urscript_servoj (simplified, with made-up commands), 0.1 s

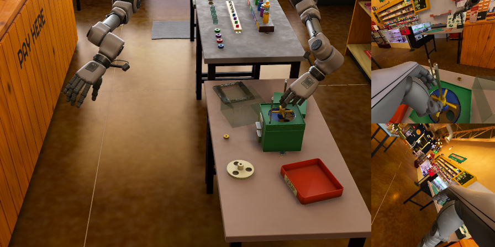R joints 25 6 67 156 37 -161, 684 -275 284, 31 -29 -90, 92 -15 37, 96, tips 15 -12 123, 26 105 124, 5 106 125, -16 106 122, -40 102 103. L joints 6 37 68 83 -69 -49, 407 425 202, -20 -36 -91, -87 50 0, 37, tips 15 -21 124, 23 -73 125, 5 -73 125, -11 -40 66, -27 -37 59. Torso joints 672. Base. Camera 1967 384 1179, -79 -18 -58, -22 98 -1
right: servoj([0.4348, 0.0964, 1.1648, 2.7205, 0.6450, -2.8065])
right: rq_move(0)
right: set_thumb([0.015, -0.012, 0.123])
right: set_index([0.026, 0.105, 0.124])
right: set_middle([0.005, 0.106, 0.125])
right: set_ring([-0.016, 0.106, 0.122])
right: set_little([-0.040, 0.102, 0.103])
left: servoj([0.0998, 0.6475, 1.1803, 1.4407, -1.2034, -0.8490])
left: rq_move(156)
left: set_thumb([0.015, -0.021, 0.124])
left: set_index([0.023, -0.073, 0.125])
left: set_middle([0.005, -0.073, 0.125])
left: set_ring([-0.011, -0.040, 0.066])
left: set_little([-0.027, -0.037, 0.059])
set_torso([0.672])
set_base([0.000, 0.000, 0.0000])

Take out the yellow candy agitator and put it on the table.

right: servoj([0.4355, 0.0965, 1.1638, 2.7218, 0.6444, -2.8067])
left: servoj([0.1023, 0.6012, 1.1300, 1.4087, -1.1754, -0.9003])
left: rq_move(159)
left: set_thumb([0.015, -0.022, 0.124])
left: set_middle([0.005, -0.072, 0.125])
set_base([0.000, 0.000, -0.0003])
